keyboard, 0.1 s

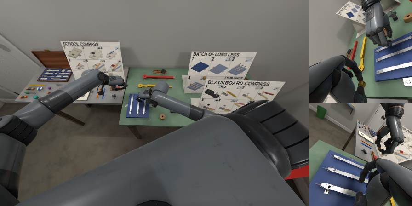R -75 649 362, -6 100 0, -92 -6 38, 11, tips 18 26 107, 25 63 107, 6 44 74, -13 40 66. L -236 600 444, -1 99 14, -88 6 -47, 3, tips 18 -32 107, 25 -58 109, 6 -45 63, -14 -43 56. Base. Head -24 61. Camera 696, 0 88 48, 100 0 0

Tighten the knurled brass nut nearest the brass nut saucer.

R> f1 x1 thumb -1 1 1 L> x3
